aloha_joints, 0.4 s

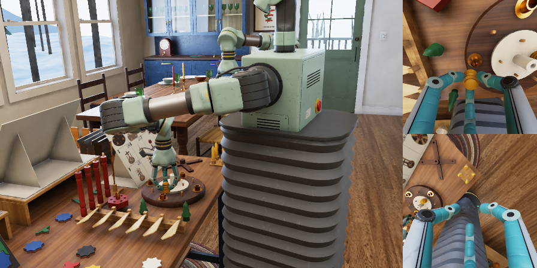R joints 114 69 -99 120 -117 120 -15, 389 -352 355, 0 0 -100, -90 -43 0, 44, tips 0 -30 146, 26 15 147, -26 15 147. L joints 80 29 -108 110 -133 86 9, 422 107 92, 1 0 -100, 61 -79 0, 25, tips 0 23 146, 17 -9 146, -17 -10 146. Torso joints 486. Base. Camera -333 1087 672, 49 -82 -30, -86 -51 -3
[1.391, 0.502, -1.881, 1.925, -2.315, 1.498, 0.153, 0.18, 0.000, 0.023, 0.146, 0.017, -0.009, 0.146, -0.017, -0.010, 0.146, 1.987, 1.199, -1.731, 2.086, -2.041, 2.092, -0.267, 0.31, 0.000, -0.030, 0.146, 0.026, 0.015, 0.147, -0.026, 0.015, 0.147, 0.486, 0.000, 0.000, 0.000]

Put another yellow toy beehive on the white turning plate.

[1.348, 0.325, -1.774, 1.712, -2.308, 1.584, 0.472, 0.07, 0.000, 0.013, 0.142, 0.004, -0.003, 0.139, -0.004, -0.002, 0.139, 1.988, 1.199, -1.729, 2.089, -2.040, 2.094, -0.264, 0.31, 0.000, -0.030, 0.146, 0.026, 0.015, 0.146, -0.026, 0.015, 0.147, 0.486, 0.000, 0.000, 0.000]
